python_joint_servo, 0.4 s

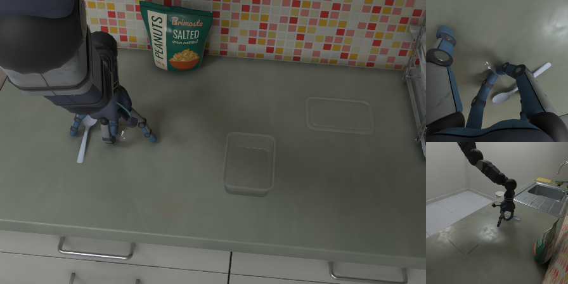R joints 16 32 40 0 -72 -80, 431 -122 13, 0 0 -100, 43 90 0, 150, tips 0 -94 143, 8 0 145, 0 92 144, -8 0 145. Torso joints 573. Base. Camera -474 5 965, 62 -26 -74, -36 -93 3
arm.servo_j([0.278, 0.550, 0.703, -0.006, -1.256, -1.398])
arm.gripper.move(0.150)
arm.move_thumb(0.000, -0.094, 0.143)
arm.move_index(0.008, 0.000, 0.145)
arm.move_middle(0.000, 0.092, 0.144)
arm.move_ring(-0.008, 0.000, 0.145)
torso.move(0.573)
base.move(0.000, 0.000, 0.000)

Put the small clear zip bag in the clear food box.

arm.servo_j([0.279, 0.503, 0.877, -0.009, -1.382, -1.395])
arm.move_index(0.001, 0.000, 0.141)
arm.move_middle(0.000, 0.093, 0.144)
arm.move_ring(-0.002, 0.000, 0.141)
